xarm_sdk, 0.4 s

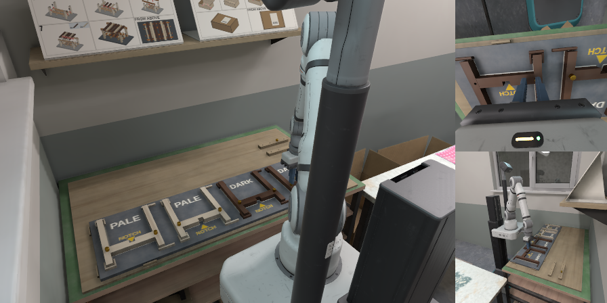R 381 -244 60, 1 0 -100, 6 100 0, 18. Base. Camera -311 446 751, 74 -43 -51, -51 -86 -1
arm.set_servo_cartesian([381.1, -243.8, 59.6, 179.8, 0.6, 176.4])
arm.set_gripper_position(136)
base.move(0.0, 0.0, 0.0)

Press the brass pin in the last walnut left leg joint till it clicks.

arm.set_servo_cartesian([402.6, -254.9, 69.0, 179.7, 0.3, 176.4])
arm.set_gripper_position(182)
